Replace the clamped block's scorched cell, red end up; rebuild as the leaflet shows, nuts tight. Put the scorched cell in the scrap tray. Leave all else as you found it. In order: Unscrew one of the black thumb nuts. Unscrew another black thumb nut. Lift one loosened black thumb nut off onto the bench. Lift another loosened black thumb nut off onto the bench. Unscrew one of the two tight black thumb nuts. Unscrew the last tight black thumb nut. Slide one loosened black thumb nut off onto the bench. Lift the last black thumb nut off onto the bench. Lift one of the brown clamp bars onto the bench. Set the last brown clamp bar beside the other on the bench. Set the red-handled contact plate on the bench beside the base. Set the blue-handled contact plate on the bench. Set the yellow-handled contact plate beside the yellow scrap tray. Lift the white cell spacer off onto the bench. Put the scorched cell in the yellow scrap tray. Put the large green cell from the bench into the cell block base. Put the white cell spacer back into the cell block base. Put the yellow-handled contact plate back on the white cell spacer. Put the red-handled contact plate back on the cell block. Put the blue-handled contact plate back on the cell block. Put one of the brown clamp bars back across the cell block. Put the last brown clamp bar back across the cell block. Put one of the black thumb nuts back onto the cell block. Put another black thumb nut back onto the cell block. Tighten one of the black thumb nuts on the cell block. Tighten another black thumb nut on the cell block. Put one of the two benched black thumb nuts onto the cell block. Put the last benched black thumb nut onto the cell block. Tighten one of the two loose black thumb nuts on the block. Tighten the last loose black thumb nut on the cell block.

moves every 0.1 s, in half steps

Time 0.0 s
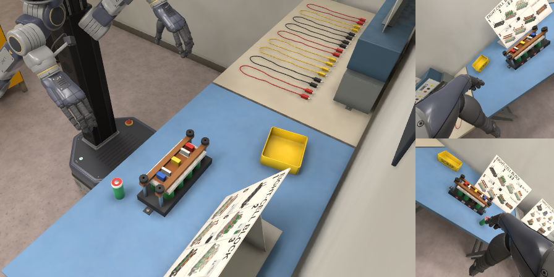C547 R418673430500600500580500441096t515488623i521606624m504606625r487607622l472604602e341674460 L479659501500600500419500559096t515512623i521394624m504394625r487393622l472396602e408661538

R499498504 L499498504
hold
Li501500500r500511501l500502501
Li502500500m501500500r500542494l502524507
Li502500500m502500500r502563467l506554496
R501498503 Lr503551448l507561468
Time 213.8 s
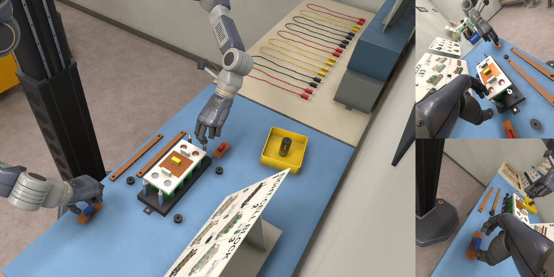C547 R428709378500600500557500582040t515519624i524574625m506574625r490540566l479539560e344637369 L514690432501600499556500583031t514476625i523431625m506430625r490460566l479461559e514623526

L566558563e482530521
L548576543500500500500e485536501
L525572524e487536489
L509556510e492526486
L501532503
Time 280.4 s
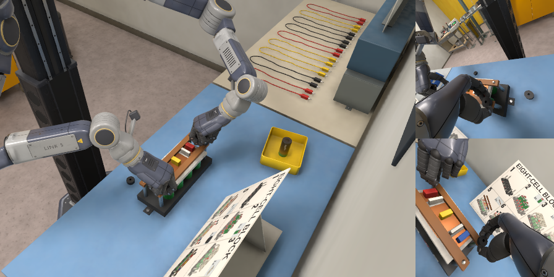C547 R480693383501600500597499478018t514529624i523561625m507562626r490543556l478542551e379652365 L510694429500600500599500513018t515471624i523437625m506438625r489457556l478458551e515628500

R496500505499610502500 L497498501501608498500
R496500505499610502500e581554575 L497498501501610498500m500505498e487466397
R496502505499610502500 L497498501503610499500i499507498
R497502503499608502500e605506533 L497498501503608499500
R497502503499586504500 L497498501501586498500
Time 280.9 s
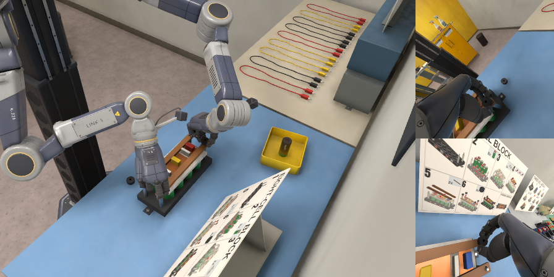C547 R480694383501600500523500403018t514529624i523561625m507562626r490543556l478542551e400665382 L510694428500600500556500417018t516470624i524437625m506438625r489457556l478458551e512621476

R496500505499544504500t504514496m499491496 L497498501501544498500
R496500505
hold
hold
Rt502508498i500497499m500495498 Lt499493498i499504499m500503499
Rt500501500i500499500m500499500 Lt500499500i500501500m500501500
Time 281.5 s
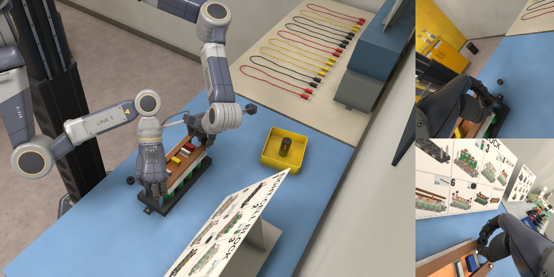C547 R480694383501600500512499401018t515529624i523562625m506563626r490543556l478542551e405664384 L510694428500600500547500412018t516470624i524437625m506438625r489457556l478458551e511620473

R496500505499494502500t500499500i500501500m500501500 L497498501501494498500t500501500i500499500m500499500
R496500505499482502500t500497500i500503500m500503500 L499498502501482498500t500502500i500497500m500497500
R497500503501446503500t500496500i500504500m500503500e452504486 L499500502498446499500t500503500i500496500m500496500e508508520
R495502502501410503500t500495500i500506500m500506500r500499502l500499501e417502477 L499500502498410499500t499505500i500495500m500493500r500501502l500501501
R495500502499394502500t500497500m500505499r500499504l501498503 L500498504501394498500t499503500i500497500r500502504l501502503
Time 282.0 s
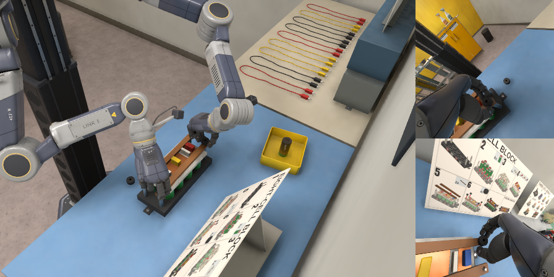C547 R480694383500600500549500413027t515525624i524567626m506567626r490542556l478542551e395665381 L510694428500600500577500436027t516474624i524432626m506433626r490457556l478458551e513622478

R496498500500392500500m500503499l501497504e412470450 L499498504501392498500r501503505l501502506e514528582
R498498499500394500500r500499506l501499505 L499498502498394499500r500501506l500501503
R499500497502394501500 L499500502498396499500l500500502e503532601
R501498498502398501500r500499505l500500503 L499500502498400499500r500500504l500500502e496526601
R499498497502406501500r500500502 L499498502498406499500r500500502
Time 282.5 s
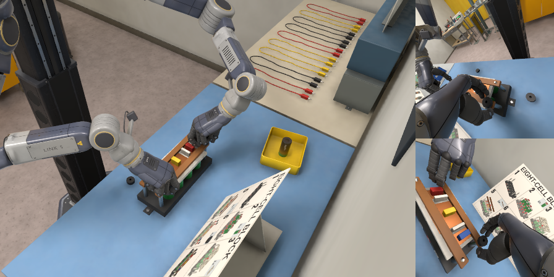C547 R480693383499600499600500495032t514523624i524570626m506570625r490540564l479539557e379650362 L510694428501600501595499530031t515476624i524431625m506430626r490459564l478460556e515629504

R500498500502412501500r500500502l500500502 L497498503498410499500r500500502e481526591
R500498500501414498500 L497500503498412499500l501500502
R499498502501414498500 L499500504499412502500e475516574
R499498502502410501500e558482488 L499498502500412500500
R501496503502410501500 L497498501500412500500e466526551
